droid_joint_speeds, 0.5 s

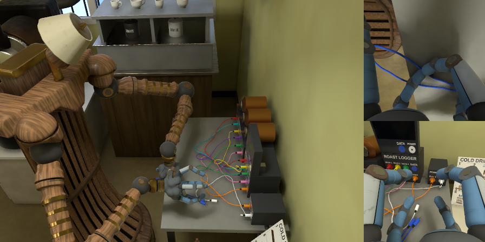R joints 57 60 -115 132 -23 -56 -147, 676 -19 197, 89 42 -18, 19 -69 -69, 76, tips 0 -48 179, 48 0 179, 0 48 179, -48 0 179. L joints 40 75 -111 125 65 -82 -34, 477 80 0, 0 0 -100, 56 83 0, 0, tips 0 6 163, 137 0 165, 0 -9 163, -141 0 162. Torso joints 350. Base. Camera 915 -870 1328, -27 72 -64, 95 31 -5

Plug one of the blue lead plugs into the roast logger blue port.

[0.00, 0.00, 0.00, 0.01, 0.00, -0.01, 0.00, 0.61, 0.000, 0.000, 0.000, 0.000, 0.000, 0.000, 0.000, 0.000, 0.000, 0.000, 0.000, 0.000, 0.10, 0.14, 0.10, 0.15, 0.15, -0.04, -0.05, 1.00, 0.000, 0.000, 0.000, -0.014, 0.000, 0.011, 0.000, 0.000, 0.000, 0.026, 0.000, 0.017, -0.001, 0.000, 0.000, 0.000]
